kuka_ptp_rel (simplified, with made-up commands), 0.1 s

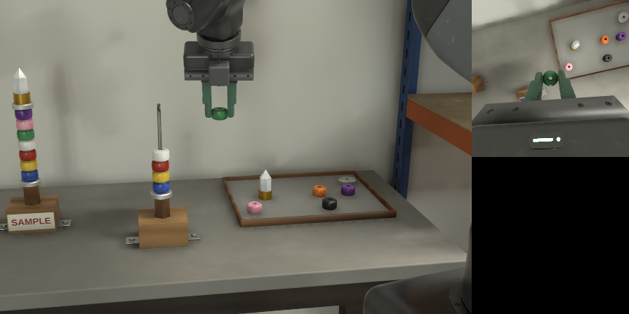R joints -18 47 81 -25 36 -122, 684 80 206, 36 -15 -92, -37 -93 0, 27. Torso joints 527. Camera -311 465 465, 88 -37 -31, -38 -92 0

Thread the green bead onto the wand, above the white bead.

PTP_REL {A1 -1.91, A2 -1.45, A3 0.49, A4 0.28, A5 1.14, A6 -0.45}
GRIP(0.0)
